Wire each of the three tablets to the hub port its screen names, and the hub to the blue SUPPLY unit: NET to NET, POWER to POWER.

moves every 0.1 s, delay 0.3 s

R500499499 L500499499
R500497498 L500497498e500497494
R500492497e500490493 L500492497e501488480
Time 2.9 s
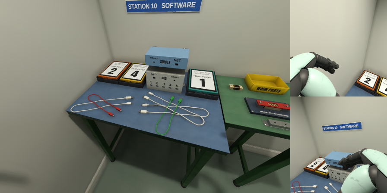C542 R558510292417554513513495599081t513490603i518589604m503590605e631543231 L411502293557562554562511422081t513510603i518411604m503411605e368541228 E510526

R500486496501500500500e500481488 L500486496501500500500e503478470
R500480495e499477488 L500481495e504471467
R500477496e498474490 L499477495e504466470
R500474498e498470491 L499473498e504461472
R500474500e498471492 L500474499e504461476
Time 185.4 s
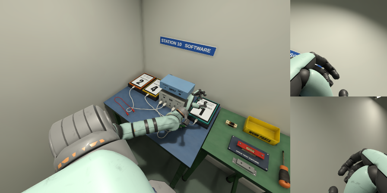C543 R627603253544553572586452483014t514521591i514558591m505536563e585603152 L572606353600502491492564424013t514478590i514443592m506463562e456618321 E555542

L469554510487498531500e481495499
L466548514488493529500e484495499
L465540516490490526500e487496498
L466531516493489521500e488496498
L469524513495489517500e490497498
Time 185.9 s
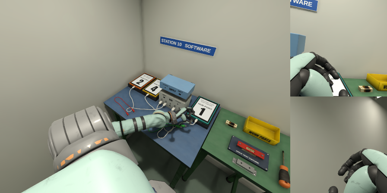C543 R627603253544553572586452483014t514521591i514558591m505536563e585603152 L559641354581552473455525414013t514478590i514443592m506463562e445615320 E555542

L476516511497491513500e493498499
L483509508499493509500e496498499
L491503503499496505500e498499499
L497500500
hold
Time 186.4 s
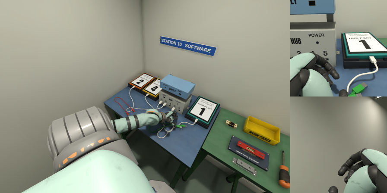C543 R627603253544553572586452483014t514521591i514558591m505536563e585603152 L544656361565573478467502406013t514478590i514443592m506463562e440613320 E555542

hold
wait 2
L506501496501503501500
L513505493502505503500
L513509492502506504500
L511511493502505503500
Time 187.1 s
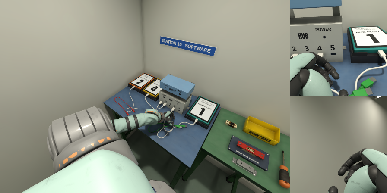C543 R627603253544553572586452483014t514521591i514558591m505536563e585603152 L542658362562576480469500405013t514478590i514443592m506463562e441613320 E555542

L507511495501503501500
L504509496
L501506498
L499504499
L499502500
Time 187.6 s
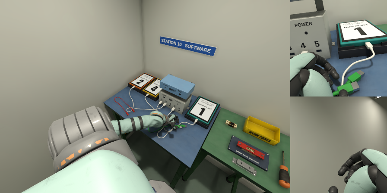C543 R627603253544553572586452483014t514521591i514558591m505536563e585603152 L547663359557579477461501408013t514478590i514443592m506463562e445615321 E555542

hold
hold
hold
hold
hold
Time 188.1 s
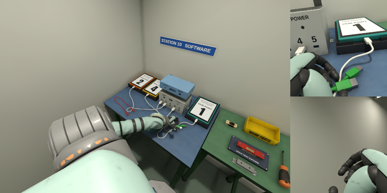C543 R627603253544553572586452483014t514521591i514558591m505536563e585603152 L548666359557579477461501408013t514478590i514443592m506463562e447615321 E555542

hold
L500499499505500501500
L500499499510501501500
L499499498512501500500
L499499499511501500500
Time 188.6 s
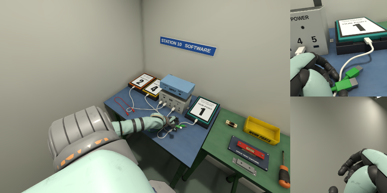C543 R627603253544553572586452483014t514521591i514558591m505536563e585603152 L548666359557579478461502408013t514478590i514443592m506463562e447616320 E555542

L500498499507501500500
hold
hold
hold
hold
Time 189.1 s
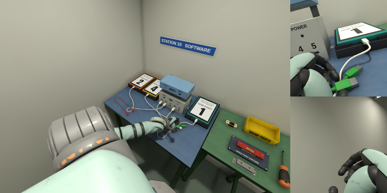C543 R627603253544553572586452483014t514521591i514558591m505536563e585603152 L548666359556583491459517410013t514478590i514443592m506463562e447619314 E555542

hold
L499499499500502500500
L498499500499503500500
L498499500499502500500
hold
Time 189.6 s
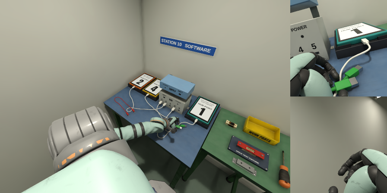C543 R627603253544553572586452483014t514521591i514558591m505536563e585603152 L548666359556583491460517410013t514478590i514443592m506463562e447619314 E555542

L500498500
hold
hold
hold
Lt501498500i500502500
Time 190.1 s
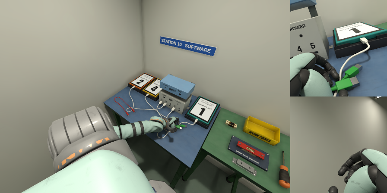C543 R627603253544553572586452483014t514521591i514558591m505536563e585603152 L548667359555583488457516411013t514478590i514443592m506463562e447618316 E555542

Lt501495500i500505500
hold
Li500505500
Lt500503500i501505500
Li501505500
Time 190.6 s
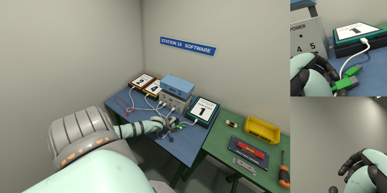C543 R627603253544553572586452483014t514521591i514558591m505536563e585603152 L548666359555583488457516411011t514477590i514445592m506463562e447618316 E555542

Li501505500
Li501505500
Li501505500
Li500503499
Lt500492498i500506496m500500499
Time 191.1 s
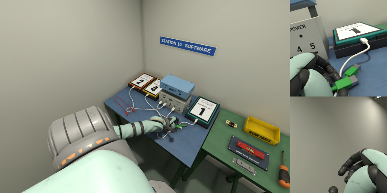C543 R627603253544553572586452483014t514521591i514558591m505536563e585603152 L548666359555583488457516411008t515478590i516452592m506463562e447618317 E555542

Lt501485494i502512491m500500497
Lt502479490i504517487
L499495499i504518486m500500497
L499491499t502481490i504519486m500500497
L499487500t502480489i504520485
